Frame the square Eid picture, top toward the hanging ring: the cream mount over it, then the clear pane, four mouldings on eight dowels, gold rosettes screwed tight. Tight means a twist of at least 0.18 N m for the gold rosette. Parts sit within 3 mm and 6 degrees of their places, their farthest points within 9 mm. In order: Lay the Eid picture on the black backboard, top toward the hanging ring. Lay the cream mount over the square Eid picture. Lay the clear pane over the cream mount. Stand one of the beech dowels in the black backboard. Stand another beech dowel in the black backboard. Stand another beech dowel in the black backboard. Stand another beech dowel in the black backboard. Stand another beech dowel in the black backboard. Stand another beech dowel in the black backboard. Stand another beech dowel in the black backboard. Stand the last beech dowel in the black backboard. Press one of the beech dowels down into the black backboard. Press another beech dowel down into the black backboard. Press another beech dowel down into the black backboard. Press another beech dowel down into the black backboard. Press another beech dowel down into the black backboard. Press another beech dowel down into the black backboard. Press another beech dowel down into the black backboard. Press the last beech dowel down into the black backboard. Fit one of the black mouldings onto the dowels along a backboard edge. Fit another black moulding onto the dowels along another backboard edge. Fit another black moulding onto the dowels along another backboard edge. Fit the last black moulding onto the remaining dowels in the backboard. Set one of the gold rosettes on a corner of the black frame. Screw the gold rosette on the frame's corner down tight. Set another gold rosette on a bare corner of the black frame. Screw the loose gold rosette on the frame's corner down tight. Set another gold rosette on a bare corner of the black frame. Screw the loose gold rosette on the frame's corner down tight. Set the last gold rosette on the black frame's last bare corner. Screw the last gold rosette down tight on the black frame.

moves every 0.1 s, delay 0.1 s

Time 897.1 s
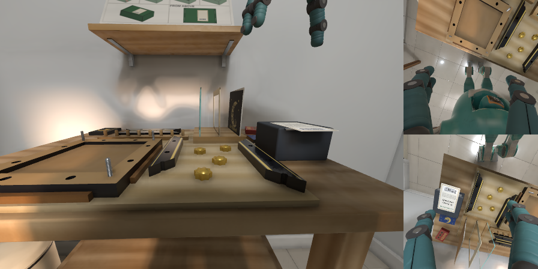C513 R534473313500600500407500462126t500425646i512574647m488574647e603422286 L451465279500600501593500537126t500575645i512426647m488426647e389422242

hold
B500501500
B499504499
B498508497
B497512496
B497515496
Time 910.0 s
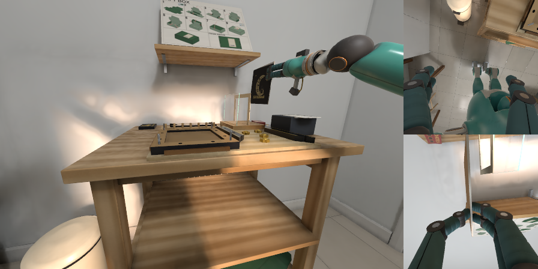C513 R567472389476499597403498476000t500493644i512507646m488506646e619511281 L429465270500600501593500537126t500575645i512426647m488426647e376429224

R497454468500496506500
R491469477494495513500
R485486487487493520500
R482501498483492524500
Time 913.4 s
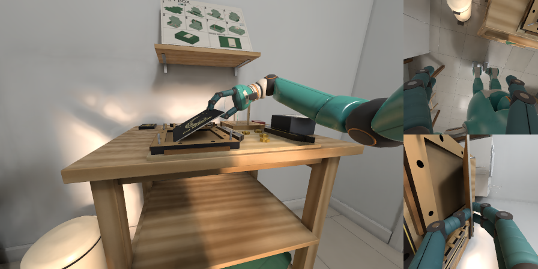C513 R508509369410539480464408486000t500494644i512507646m488507646e584510314 L429465271499600501593500537126t500575645i512426647m488426647e376429224

R501505492501500498500
R502502491
R502500492
R502501493
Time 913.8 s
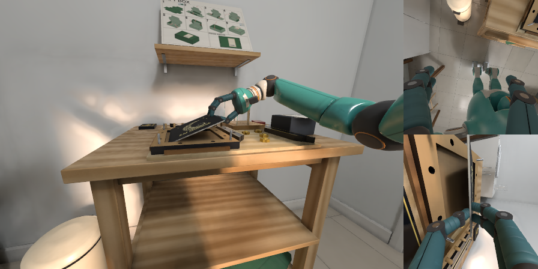C513 R508513366412543481459410485000t500493644i512507646m488506646e586512312 L429465271499600501593500537126t500575645i512426647m488426647e376429224

R502502494499500499500
R501504496498501498500
R499504499497502497500
R498505501496502496500
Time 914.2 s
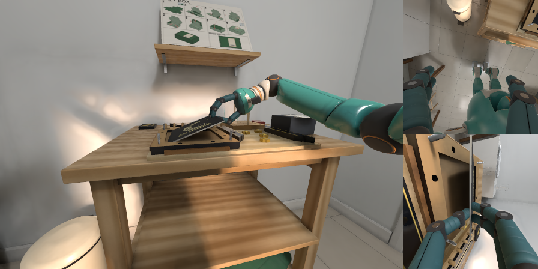C513 R509513364412544482458410486000t500493644i512507646m488506645e588513310 L429465271499600501593500537126t500575645i512426647m488426647e376429224

R497504502496502494500
R495503504499501493500
R493503506502499491500
R493504505502499490500
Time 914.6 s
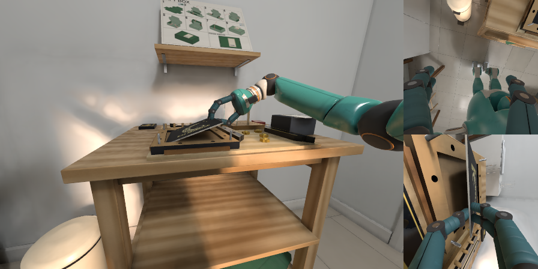C513 R508515365415550482451413492000t500492645i512506646m488506645e588511312 L429465271499600501593500537126t500575645i512426647m488426647e376429224

R494506503502500489500
R497507501503500489500t500533477i500474484m500474485
R499508499502500490500
R500510499501500491500
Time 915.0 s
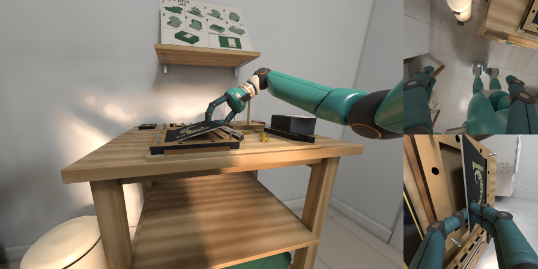C513 R506517367424562483439422488000t500491646i512505645m488506645e585506315 L429465271499600501593500537126t500575645i512426647m488426647e376429224

R500510499501500492500
R499507499501500494500t500536474i500475485m500475485
R499505499
Ri500476486m500476486
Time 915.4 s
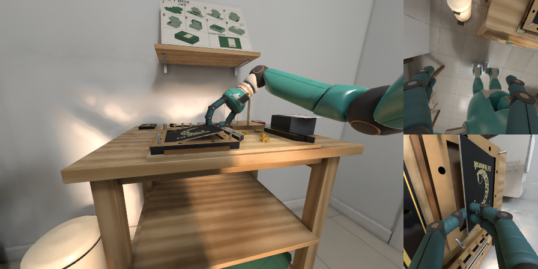C513 R507520367429569485433427486000t500489647i512505645m488505645e585505316 L429465271499600501593500537126t500575645i512426647m488426647e376429224

hold
hold
R499504500
R498504501
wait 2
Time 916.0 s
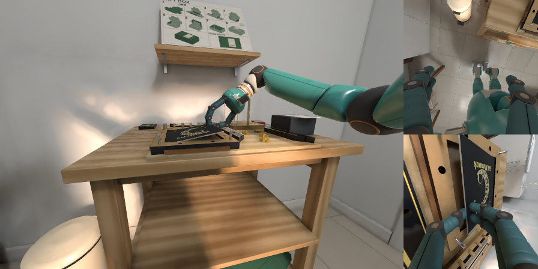C513 R506520367429568485433427486000t500489647i512505645m488506645e585505316 L429465270499600501593500537126t500575645i512426647m488426647e376429224

hold
R497501500502500487500t500521489i500488494m500487494
R495499499504500477500t500499500i500499500m500499500
R494499499504500478500t500499500i500501500m500501500
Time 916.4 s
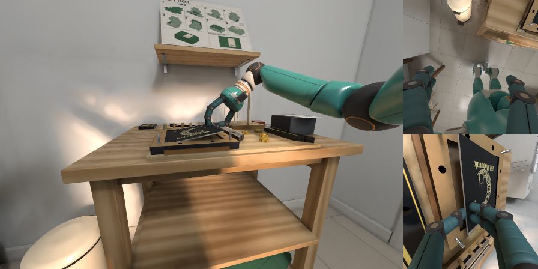C513 R506520367436576486426434484002t500486647i512505645m488506645e584503318 L429465270499600501593500537126t500575645i512426647m488426647e376429224

R495501499503500484500t500500499i500503501m500503501
R497500499502500489500t500501498i500505501m500505501
R499499500501500493500t500498497i500510501m500510501
Rt500493497i500518501m500517501
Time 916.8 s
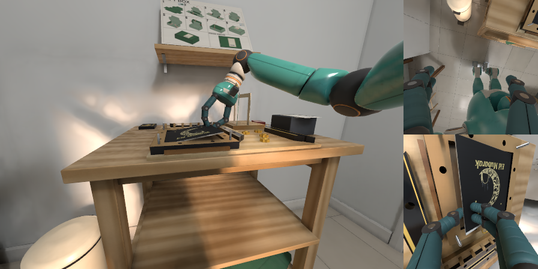C513 R505520367453588489414452482011t500481648i512508645m488509645e579496322 L429465271499600501593500537126t500575645i512426647m488426647e376429224

R501500500t500493497i500516501m500518501
R503499500t500496499i500509501m500509501
R505499501m500502500
R506499501t500501501m500498500
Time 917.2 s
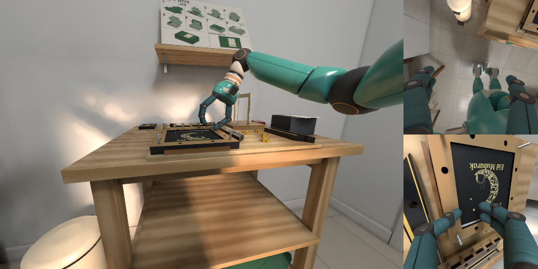C513 R506519367455588489413453482033t500475645i512524646m488525646e579495322 L429465271499600501593500537126t500575645i512426647m488426647e376429224

R507498501i500499500
R508493502500500501500
R509488502500500503500
R511486502499501505500
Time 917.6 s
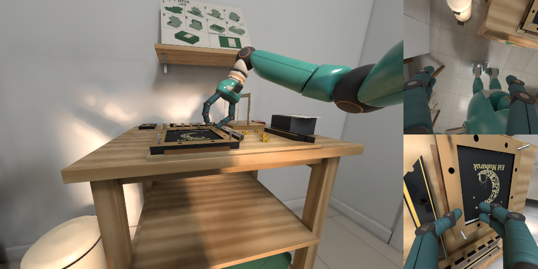C513 R509517368454588489414452482031t500475646i512523646m488523646e581495322 L429465271499600501593500537126t500575645i512426647m488426647e376429224

R513486501499501505500
R513485502500500504500
R511486501500500504500
R507492501
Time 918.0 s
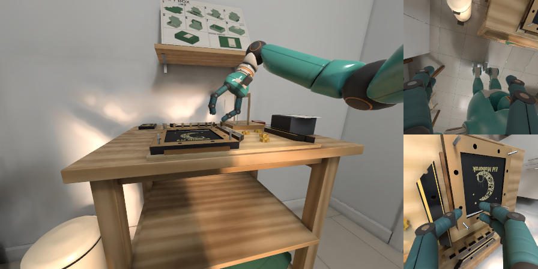C513 R514511368448584489417446483030t500476646i512523646m488523646e585493321 L429465270500600501593500537126t500575645i512426647m488426647e376429224

R503498500
hold
hold
R500500501506498500500t500503500i500497500m500497500
R500500501513495500500t500508498i500495499m500495499
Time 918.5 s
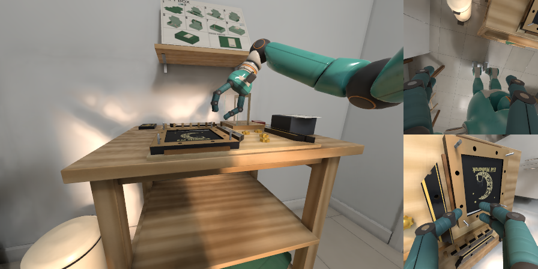C513 R516510368446584489418445484030t500476646i512523646m488523646e586493320 L429465271500600501593500537126t500575645i512426647m488426647e376429224

R502500502521492500500t500503500i500498500m500498500
R503502503529489500500t500509497i500493498m500494498
R503502503534487500500t500498501i500500501m500500501e528506481
R503502502536486500500m500501501
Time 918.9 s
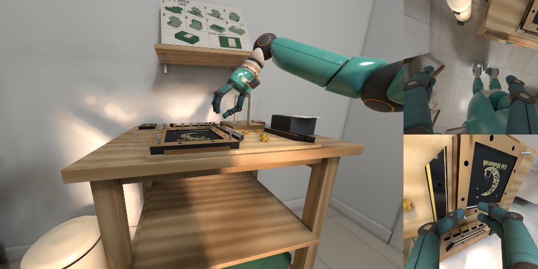C513 R516510370446584508422454458021t500481645i512519646m488519646e593494316 L429465271500600501593500537126t500575645i512426647m488426647e376429224

R503502503536485500500i500503501
R504503503536486501500
R507502504538488501500 L500500500
R512502505538492502500
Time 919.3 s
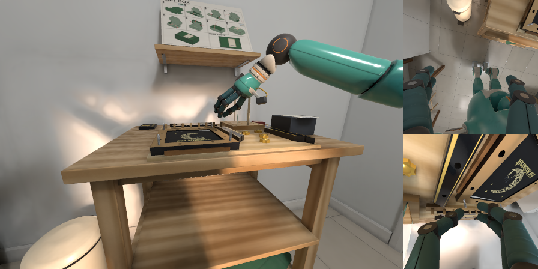C513 R518511372441570539435487425024t500479646i512520647m488520647e605500306 L429466270500600501593500537126t500575645i512426647m488426647e376429224

R522500506536500505500e521534455
R533497507533508509500e514546447
R544494506524519513500e498556445
R551491506514528518500e478563450
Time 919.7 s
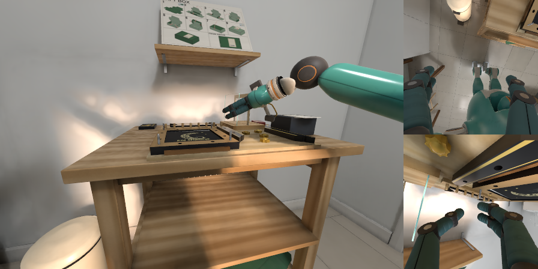C513 R527509375437537568436524427024t500479646i512520647m488520647e614513287 L429465270500600501593500537126t500575645i512426647m488426647e376429224

R553489507508532521500e459563460
R550491509504531521500e447555474
R536495516502524518500
R519500524502516512500
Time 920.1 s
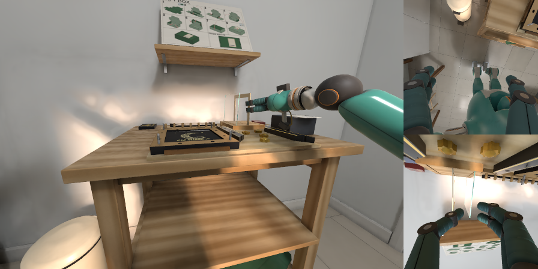C513 R550503378466510594407512465024t500479646i512520647m488520647e600538269 L429465270500600501593500537126t500575645i512426647m488426647e376429224

R506502525502508507500
R498502520502503503500
R497501511
hold
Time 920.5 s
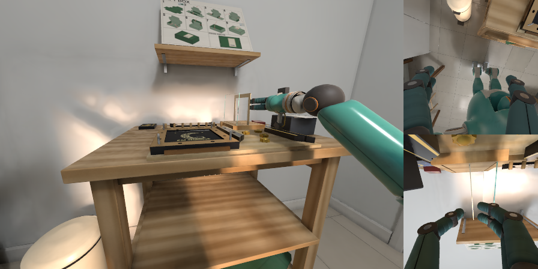C513 R555503388479504598402502479024t500479646i512520647m488520647e588543273 L429465270499600501593500537126t500575645i512426647m488426647e376429224

hold
hold
hold
R498500507t500505500i500495500m500495500
R496500514
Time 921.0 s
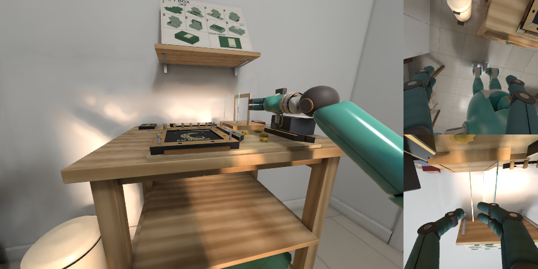C513 R554503389480504598402502480024t500479646i512520647m488520647e588543274 L429465270499600501593500537126t500575645i512426647m488426647e376429224

R495500521t500505500i500495500
R494501524t500509497i500494498m500493498
R494500521t500501500i500499500m500499500
R495500516
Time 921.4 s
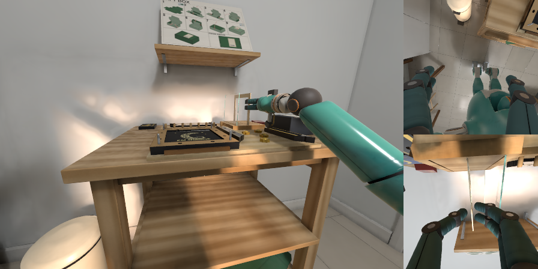C513 R552503398480504598402502480009t500487644i512514646m488513646e585541281 L429465270499600501593500537126t500575645i512426647m488426647e376429224

R497500508
hold
R500500500
hold
Rt500504500i500496500m500496500
Rt500505500i500495500m500495500
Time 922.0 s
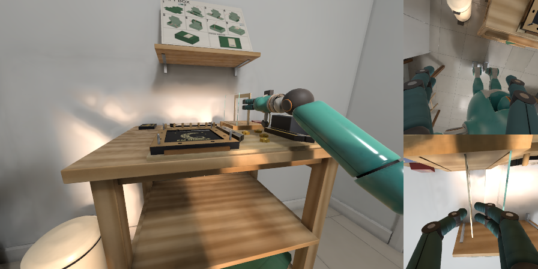C513 R551503401480504598402502480013t500485646i512514646m488514647e584540284 L429465270499600501593500537126t500575645i512426647m488426647e376429224

Rt500505500i500495500m500495500
Rt500505500i500495500m500495500
Rt500505500i500495500m500495500
Rt500505500i500495500m500495500
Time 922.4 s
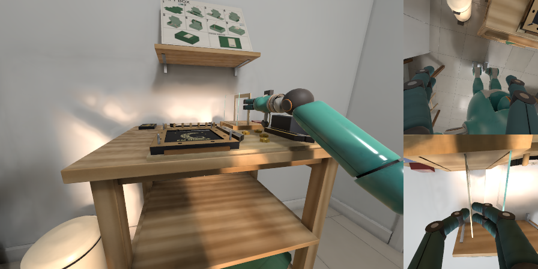C513 R551503401480504598402502480002t500490646i512509647m488509647e584540284 L429465270499600501593500537126t500575645i512426647m488426647e376429224

Rt500507496i500495497m500494497
Rt500520488i500485492m500484491
Rt500531477i500476485m500475484
Rt500533475i500474484m500473483
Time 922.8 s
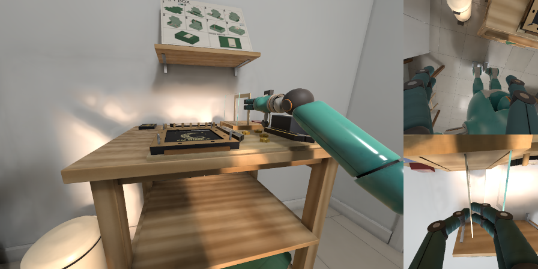C513 R551503401480504598402502480000t500493645i512506646m488507646e584540284 L429465270499600501593500537126t500575645i512426647m488426647e376429224

R500499500t500533476m500473484e497501501
R500492500e497499504
R501483499500500501500
R504474497500500504500
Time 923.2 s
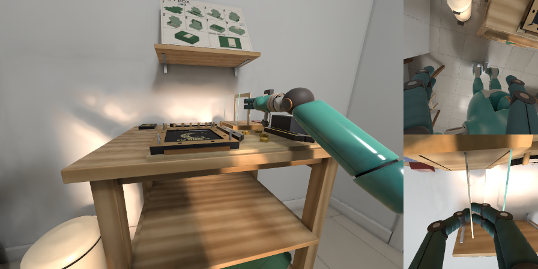C513 R551502401480504598402502479000t500494644i512506645m488506646e583540285 L429465270499600501593500537126t500575645i512426647m488426647e376429224

R508468493499499508500
R516461485499496516500
R523457478500494524500e512495498
R527456474501494528500e509497497
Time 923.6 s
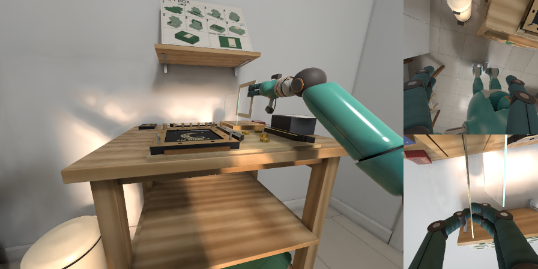C513 R555488398477501597403488477000t500494644i512506645m488506646e587536288 L429465270500600501593500537126t500575645i512426647m488426647e376429224

R527455473500494529500e507497499
R524458475499493527500e505495503
R517464478497492525500e503493507
R500482484490489520500e504491510
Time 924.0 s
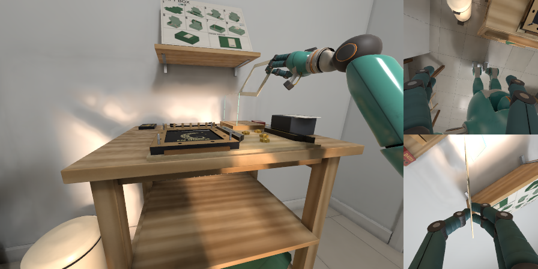C513 R566469386469491595419450469000t500494644i512506645m488506646e590535288 L429465270500600501593500537126t500575645i512426647m488426647e376429224

R481500492483486513500e505488513
R467516499480484506500e505486513
R460525502479482502500e504485514
R458528500479480501500e502486514
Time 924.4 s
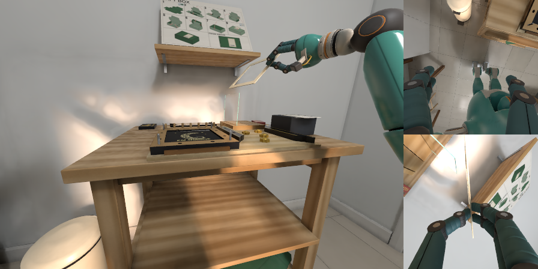C513 R559467382452503588439427469000t500494644i512506645m488506646e592530293 L429465270499600501593500537126t500575645i512426647m488426647e376429224

R459526497480478501500e499486516
R461523494481477502500e495488516
R462521492482476503500e491490516
R463519490483475504500e487491516
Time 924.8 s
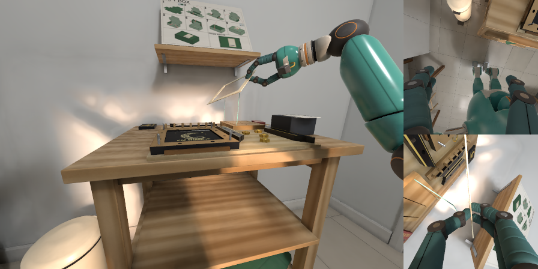C513 R541480380427525564450417476000t500494644i512506645m488506646e592524299 L429465270499600501593500537126t500575645i512426647m488426647e376429224

R463519488483475505500
R463519488483475506500
R464519489484475506500
R464518489484475505500
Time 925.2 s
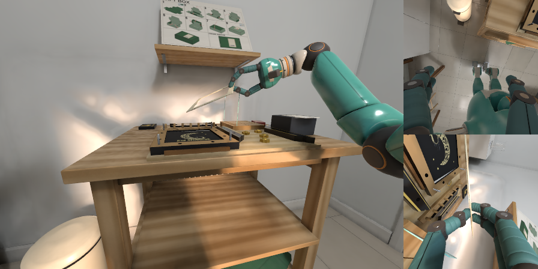C513 R524489375408531525464408482000t500494644i512506645m488506646e585521306 L429466270499600501593500537126t500575645i512426647m488426647e376429224

R466517489485477505500
R473513492488482504500
R481510494492488502500
R491505497496494501500
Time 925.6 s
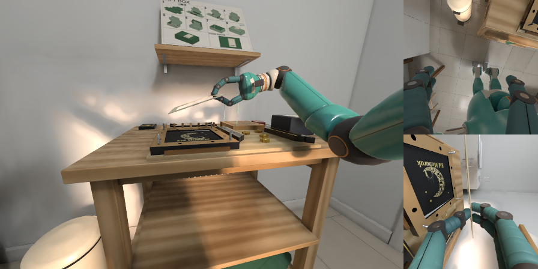C513 R510496369404525487476403493000t500494644i512506645m488506646e574518313 L429466270499600501593500537126t500575645i512426647m488426647e376429224

hold
R500500500
hold
hold
R500508500503498497500
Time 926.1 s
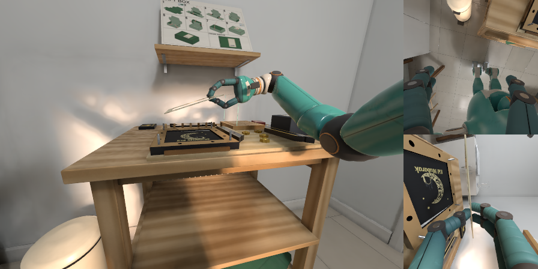C513 R507497368405524481477403496000t500494644i512506645m488506646e572517314 L429465270499600501593500537126t500575645i512426647m488426647e376429224

R501516500507497494500
R500522501507497491500
R500526500505498489500
R500523500503499490500
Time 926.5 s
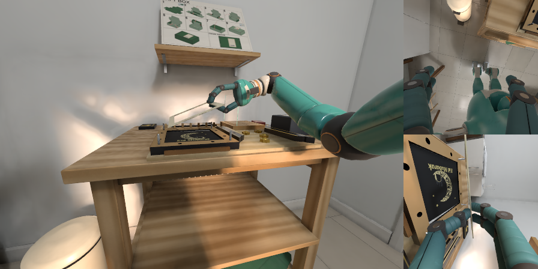C513 R507503368408533479469406488000t500494644i512506645m488506646e572517314 L429465270499600501593500537126t500575645i512426647m488426647e376429224

R500518499502500492500
R501510496t500531477m500472483
R501504493e508504495
R502501491e511503495
